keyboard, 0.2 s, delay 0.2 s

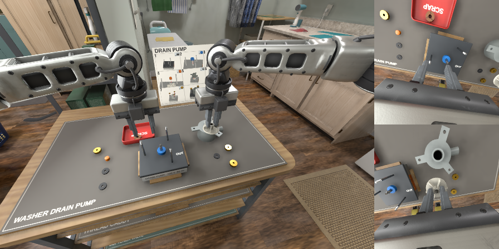R 83 314 360, 0 100 0, 97 0 25, 17. L -132 307 315, 0 100 0, 97 0 25, 42. Base. Camera 467, 0 67 74, 100 0 0

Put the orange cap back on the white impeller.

R> a47 r6 s12 x5 L> a45 f13 s1 x14
